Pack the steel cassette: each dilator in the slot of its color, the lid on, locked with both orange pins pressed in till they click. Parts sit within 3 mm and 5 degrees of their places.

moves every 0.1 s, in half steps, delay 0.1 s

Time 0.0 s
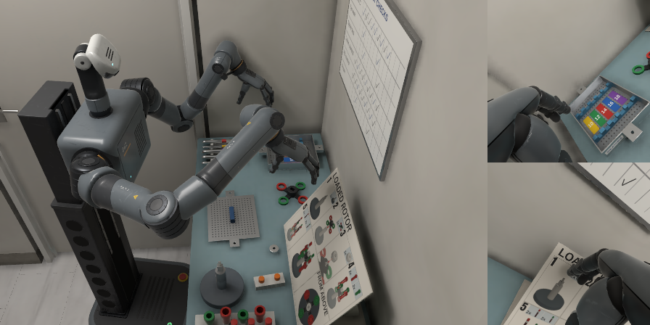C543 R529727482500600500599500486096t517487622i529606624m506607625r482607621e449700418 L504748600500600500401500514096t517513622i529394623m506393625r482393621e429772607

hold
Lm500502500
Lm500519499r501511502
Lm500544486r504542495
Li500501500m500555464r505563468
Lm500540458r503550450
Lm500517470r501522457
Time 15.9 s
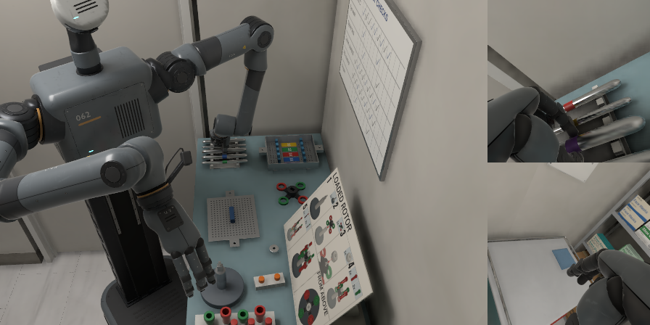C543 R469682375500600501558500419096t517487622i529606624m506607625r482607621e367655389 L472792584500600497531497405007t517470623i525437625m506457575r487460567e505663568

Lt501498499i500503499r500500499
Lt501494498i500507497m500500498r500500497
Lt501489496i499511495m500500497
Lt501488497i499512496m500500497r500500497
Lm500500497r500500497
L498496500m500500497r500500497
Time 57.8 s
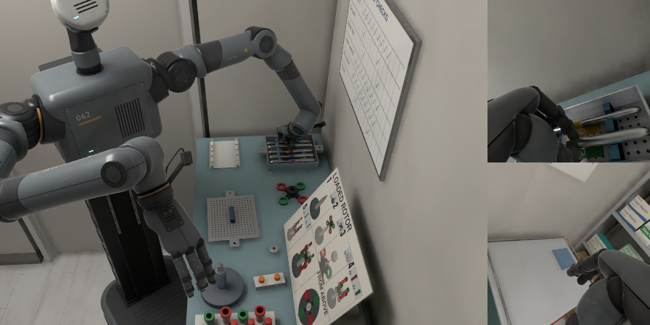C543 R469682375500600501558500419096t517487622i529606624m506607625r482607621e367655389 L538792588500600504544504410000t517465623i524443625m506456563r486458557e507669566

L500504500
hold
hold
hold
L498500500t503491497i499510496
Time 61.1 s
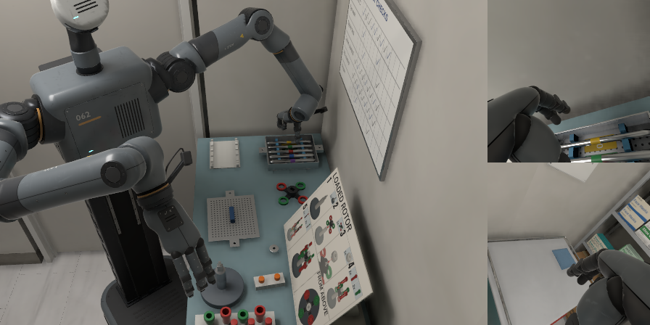C543 R469682375500600501558500419096t517487622i529606623m506607625r482607621e367655389 L538775588500600504544504410096t517512622i529394623m506397625r487460566e504654567

hold
hold
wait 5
L492500487500494500500t500491502i499508502m500503500
L481500470500488500500t500485502i499513502m500508500
L468500450500482500500t500483501i499515501m500512500
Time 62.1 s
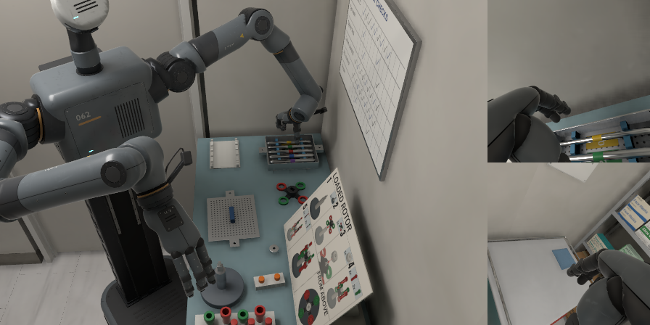C543 R469682375500600501558500419096t517487622i529606623m506607625r482607621e367655389 L537775586500600504547504412095t517508623i529398625m506395625r487460566e504654566

L456498434500478500500t500488500i499511500m500512500
L450498423500474500500t500489500i499510500m500512500
L447500418498470500500t500487500i499511500m500512500
L447500416498470500500t500484500i499510500m500512500
L447500416498470500500t500488500i499510500m500512500
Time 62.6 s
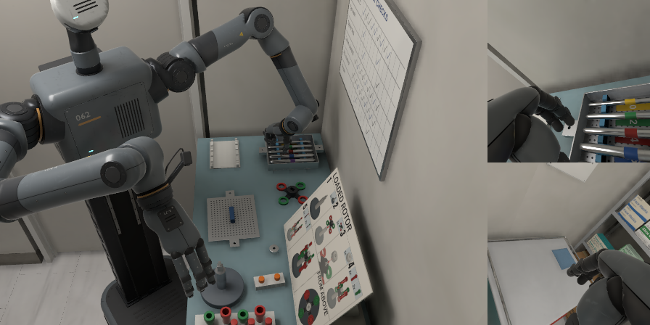C543 R469682375500600501558500419096t517487622i529606624m506607625r482607621e367655389 L524775566500600503567503425052t517486624i527419625m506415625r487460566e504653566

L447500416498470502500t500491500i499512500m500512500
L447500416498470502500t500499500i499506500m500512500
L447500418500470500500t500498500i499507500m500505500
L445500416500470500500t500497500m500506500
L445500416498470500500t500497499i500504499m500502499
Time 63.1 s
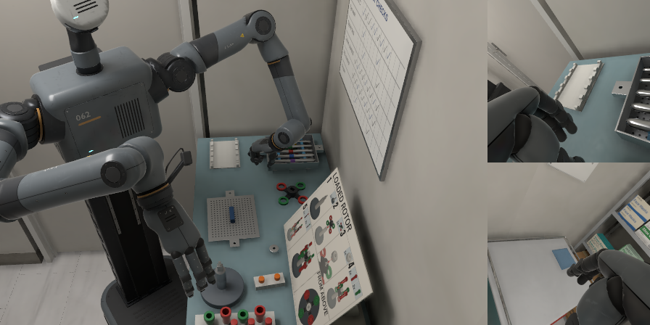C543 R469682375500600501558500419096t517487622i529606623m506607625r482607621e367655389 L510775543500600503585502447028t517476624i525432625m506430625r487460566e506656565

L445500416498470500500t500499500m500502500
L447500418498472502500t500499500m500501500
L447500418498472502500i500499500
L447500416498470500500
L447500418498470500500
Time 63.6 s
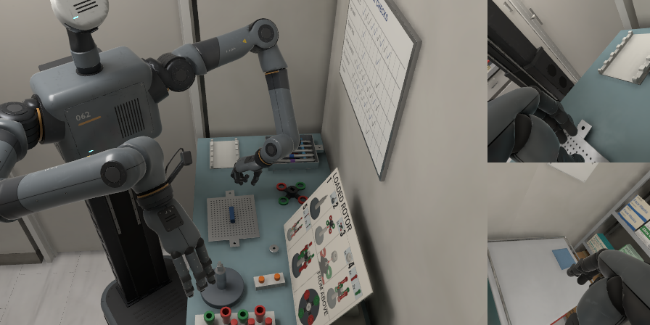C543 R469682375500600501558500419096t517487622i529606623m506607625r482607621e367655389 L495776520499600502596501473023t517473624i525434624m506433625r487460566e508662563

L448502422498470500500e511526482
L453506427498470500500
L465518445498472500500
L477528466498474500500
L490528486498480500500
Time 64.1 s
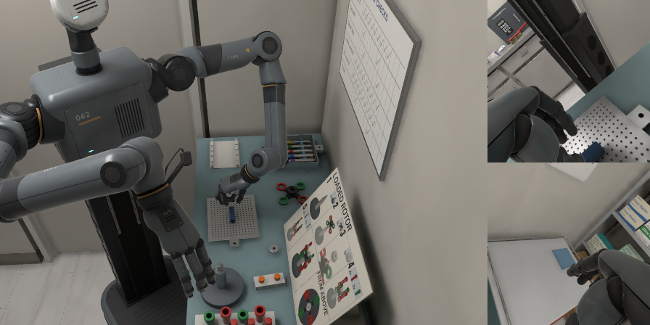C543 R469683375500600501558500419096t517487622i529606623m506607625r482607621e367655389 L483779501500600501600500501023t517473624i525434624m506433625r487460566e511670559

L496522497498488500500
L500512502500494500500
L500504502500498500500
hold
L500500500
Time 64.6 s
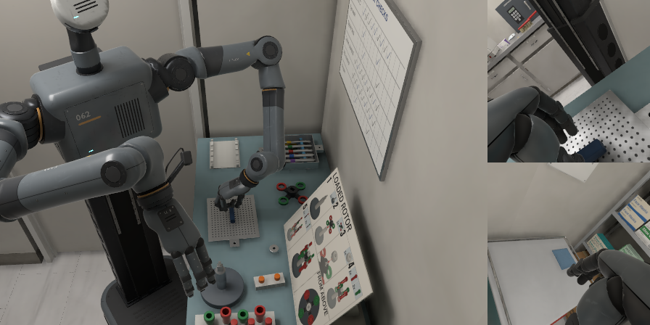C543 R469682375500600501558500419096t517487622i529606624m506607625r482607621e367655389 L482783500500600500600500509023t517473624i525434624m506433625r487460566e511674558

L500502500
L500512500
L500522500
L498532500
L500538498
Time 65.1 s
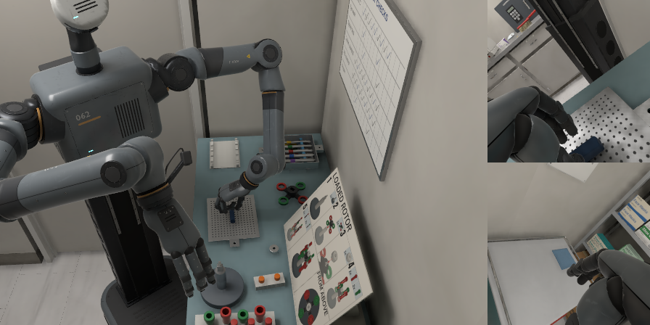C543 R469682375500600501558500419096t517487622i529606623m506607625r482607621e367655389 L482786500500600500600500509023t517473624i525434624m506433625r487460566e511676558

L498530498
L500518500
L500510500
hold
hold
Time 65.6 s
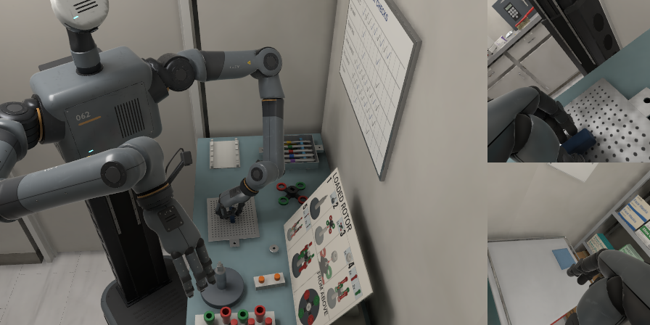C543 R469682375500600501558500419096t517487622i529606624m506607625r482607621e367655389 L482792499500600500600500509023t517473624i525434624m506433625r487460566e511682556

hold
Lt500495500i500504500m500505500
hold
Lt500495500i500504500m500505500
Lt500501500i500504500m500505500
Lt500501500i500504500m500505500
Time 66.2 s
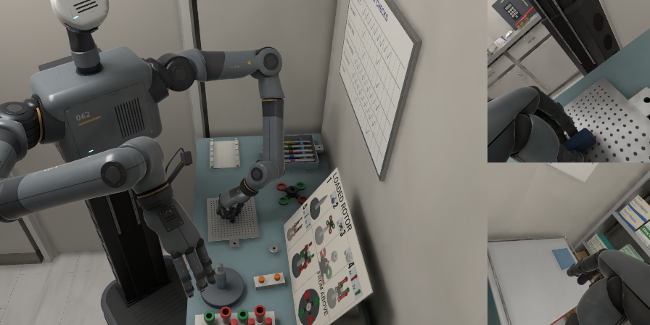C543 R469682375500600501558500419096t517487622i529606623m506607625r482607621e367655389 L482792499500600500600500509015t517469624i525438624m506439625r487460566e511682556

Li500504500m500500499
Li500505500m500499499
Lt500497499i500500499m500502499
Lt501487497i500504498m500507498r500500499
Lt502478493i499509496m500511496r500500497
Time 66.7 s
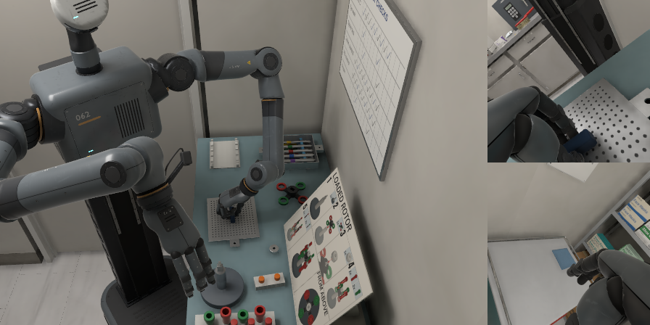C543 R469682375500600501558500419096t517487622i529606624m506607625r482607621e367655389 L482792499500600500600500509013t517471624i525441624m506440624r487460566e511682556

Lt503473490i499513495m500513494
Lm500513494r500500497
L500498500r500500497
L500494500r500500497
L500484500m500513494r500500497
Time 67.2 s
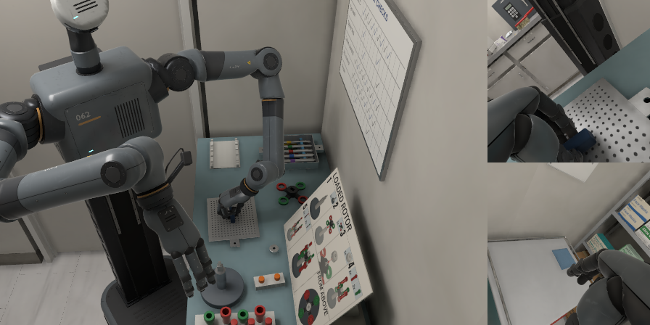C543 R469682375500600501558500419096t517487622i529606623m506607625r482607621e367655389 L482792499500600500600500509010t516468623i525441624m506441624r487460562e511682556

L498468500
L501452504500502500500r500499497
L508436512500506500500
L518440527500514500500
L531458546500524502500t503475491r500499499
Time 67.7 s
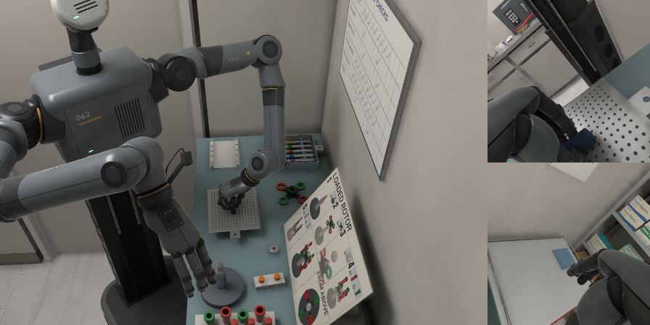C543 R469682375500600501558500419096t517487622i529606624m506607625r482607621e367655389 L483780501500600500600500506010t516468623i525441624m506441624r487459558e511673559

L541476560500530502500
L550488567500534500500
L553494572502538500500
L551494571502538500500
L549494571500536498500
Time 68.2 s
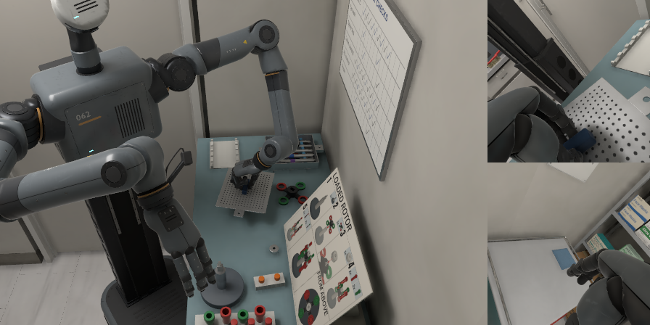C543 R469682375500600501558500419096t517487622i529606624m506607625r482607621e367655389 L496775519499600500597501474010t516468623i525441624m506441624r487458557e508663562

L549492571500536498500
L551492573502538498500
L551494573502538500500
L551494571502536500500
L551492571500536498500
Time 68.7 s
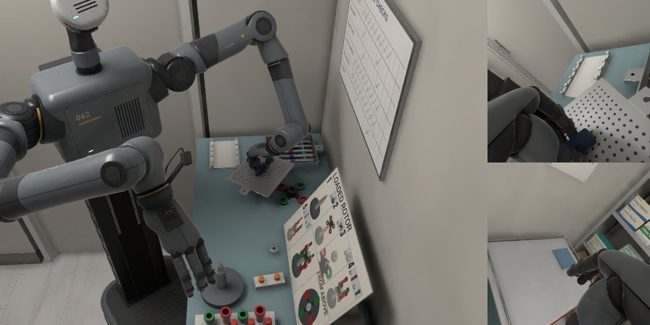C543 R469682375500600501558500419096t517487622i529606623m506607625r482607621e367655389 L510774539499600500582501442010t516468623i525441624m506441624r487458557e506656564

L549492571500538498500
L551492571500538500500
L549492569500536500500
L551492571500536498500
L551492573502536498500
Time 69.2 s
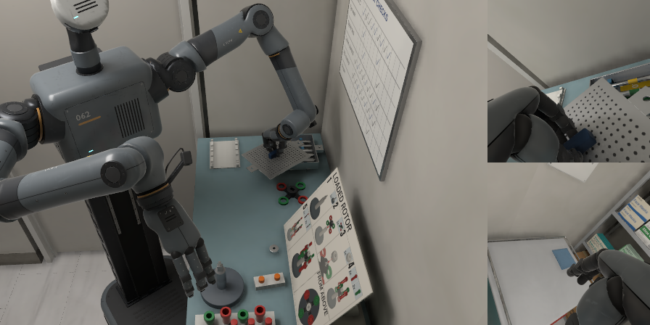C543 R469682375500600501558500419096t517487622i529606624m506607625r482607621e367655389 L524772559499600500556500417010t516468623i525441624m506441624r487458557e504651565

L551490571502538498500
L549494569500538498500
L544498564500536500500
L534506550500536500500
L523520534500534498500i499512496m500514493r500499499
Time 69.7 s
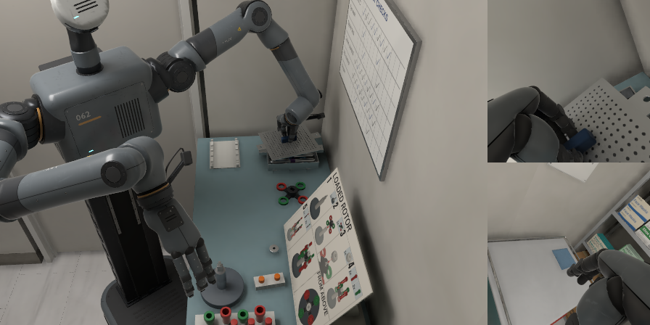C543 R469682375500600501558500419096t517487622i529606623m506607625r482607621e367655389 L537771578499600501524501403010t516468623i525441624m506441624r487458557e502648566

L511526516500528498500
L503522505500520498500
L500514498500512498500
L498504498
hold
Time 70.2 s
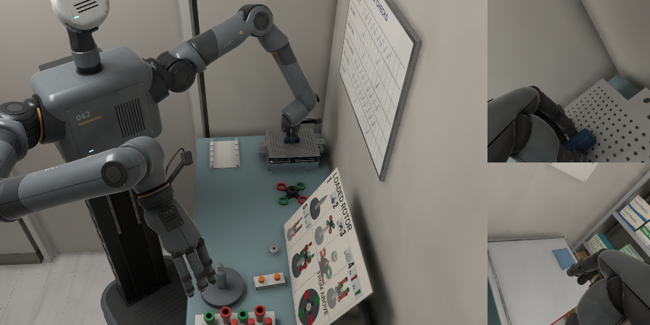C543 R469682375500600501558500419096t517487622i529606623m506607625r482607621e367655389 L540777581500600501504501400010t516468623i525441624m506442624r486457556e503651566

hold
hold
hold
L500506500
L498516500502502500500
L496522499502502498500
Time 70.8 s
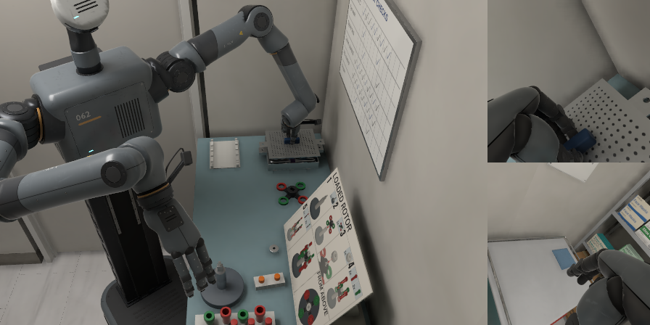C543 R469682375500600501558500419096t517487622i529606623m506607625r482607621e367655389 L540778581500600501504501400010t516468623i525441624m506442624r486457556e504651566

L498524498502502498500
L500520500
L498516500
L498512500
L498508500
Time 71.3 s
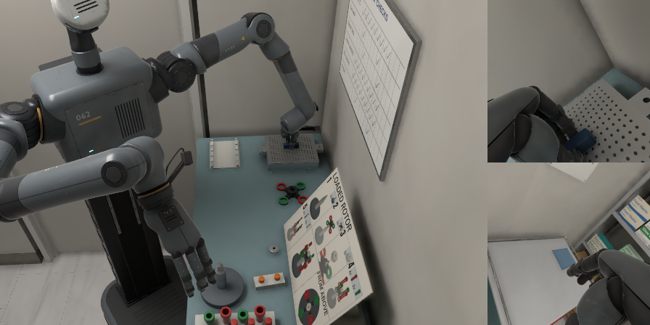C543 R469682375500600501558500419096t517487622i529606623m506607625r482607621e367655389 L539784581500600502502502400010t516468623i525441624m506442624r486457556e505657566

hold
hold
hold
L500500500
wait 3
L500498500
hold
hold
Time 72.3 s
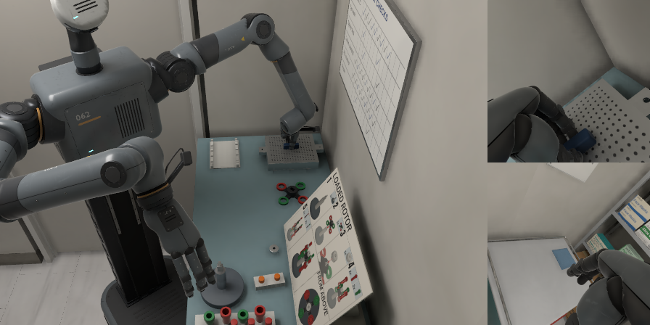C543 R469682375500600501558500419096t517487622i529606624m506607625r482607621e367655389 L539784581501600502503502400010t516468623i525441624m506442624r486457556e505658566

hold
Lt504477491
L500500500t502489497i500506498m500507497
Lt499500500i500499500m500500501
Lt500501500m500499500
Lt500501500i500498500m500498500
Lt500501500i500498500m500498499
Lt500503500i500497500m500497500
Lt500504500i500495500m500495500r500502504
Lt500502500r500503506
